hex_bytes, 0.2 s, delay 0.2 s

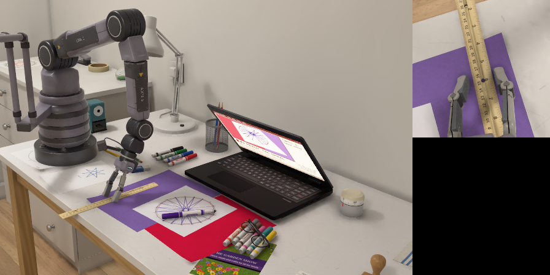R -252 664 1298, -38 86 -33, -67 0 75, 34. Camera 1432, 1 35 94, 100 -2 0

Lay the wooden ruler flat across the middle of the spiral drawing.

7F880080B80B818804BC5
